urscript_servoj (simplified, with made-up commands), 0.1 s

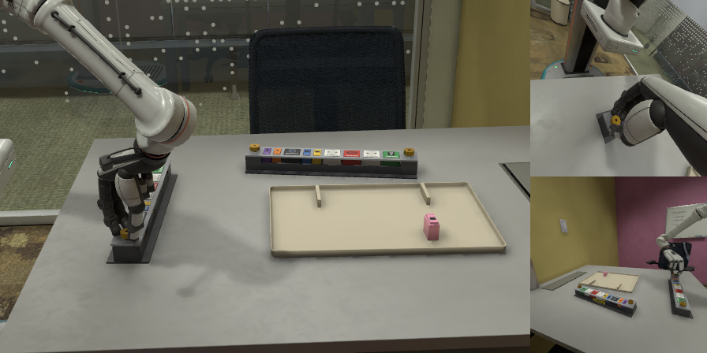R joints 34 41 85 -23 110 162, 478 -247 68, -1 0 -100, -57 82 1, 18, tips 21 46 176, 34 86 177, 8 85 178, -15 60 80, -31 59 72. Torso joints 451. Base. Camera 624 -1525 741, 9 91 -41, 99 -11 -2
servoj([0.5915, 0.7100, 1.4783, -0.3997, 1.9128, 2.8278])
rq_move(220)
set_thumb([0.021, 0.046, 0.176])
set_index([0.034, 0.086, 0.177])
set_middle([0.008, 0.085, 0.178])
set_ring([-0.015, 0.060, 0.080])
set_little([-0.031, 0.059, 0.072])
set_torso([0.451])
set_base([0.000, 0.000, 0.0000])

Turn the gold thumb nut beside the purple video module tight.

servoj([0.5753, 0.7156, 1.4710, -0.4496, 1.9331, 2.7491])
rq_move(214)
set_thumb([0.021, 0.044, 0.176])
set_index([0.034, 0.089, 0.177])
set_middle([0.008, 0.087, 0.178])
set_ring([-0.015, 0.060, 0.079])
set_base([0.000, 0.000, -0.0002])
